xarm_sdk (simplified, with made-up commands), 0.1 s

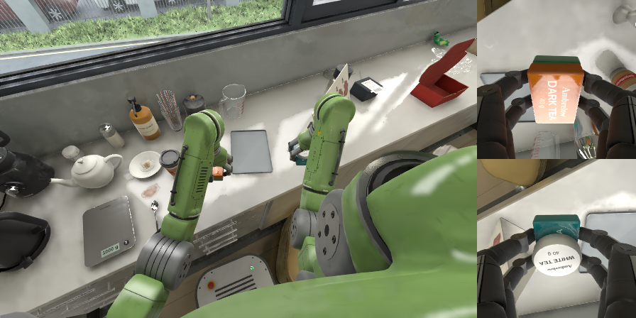R 396 -392 172, 15 -5 -99, 31 95 0, 45, tips 18 -30 146, 18 31 146, -18 31 146, -18 -30 145. L 445 -67 176, 15 -5 -99, 36 93 0, 45, tips 18 30 146, 18 -31 146, -18 -31 146, -18 30 146. Base. Head -20 56. Camera 99 -26 746, 52 -19 -83, -34 -94 0
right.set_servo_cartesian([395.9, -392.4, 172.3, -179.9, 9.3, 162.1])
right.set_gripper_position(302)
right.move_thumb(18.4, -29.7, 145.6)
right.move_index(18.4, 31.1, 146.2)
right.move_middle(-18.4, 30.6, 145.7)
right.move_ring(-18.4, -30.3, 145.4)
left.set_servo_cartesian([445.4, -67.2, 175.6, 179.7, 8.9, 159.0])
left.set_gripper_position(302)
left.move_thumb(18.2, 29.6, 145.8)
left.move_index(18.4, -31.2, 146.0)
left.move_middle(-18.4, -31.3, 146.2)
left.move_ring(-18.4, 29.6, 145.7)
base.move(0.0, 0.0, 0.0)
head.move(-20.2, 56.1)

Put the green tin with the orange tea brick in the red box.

right.set_servo_cartesian([396.8, -392.3, 172.6, -179.9, 9.3, 162.1])
right.set_gripper_position(204)
right.move_thumb(18.4, 4.5, 130.0)
right.move_index(18.4, -19.1, 119.1)
right.move_middle(-18.4, -17.5, 120.7)
right.move_ring(-18.4, 16.7, 121.4)
left.set_servo_cartesian([446.2, -67.1, 175.7, 179.7, 8.9, 159.0])
left.set_gripper_position(204)
left.move_thumb(18.2, -4.8, 130.2)
left.move_index(18.4, 17.7, 120.9)
left.move_middle(-18.4, 18.3, 120.6)
left.move_ring(-18.4, -17.4, 121.7)
base.move(-4.8, 0.0, 0.0)
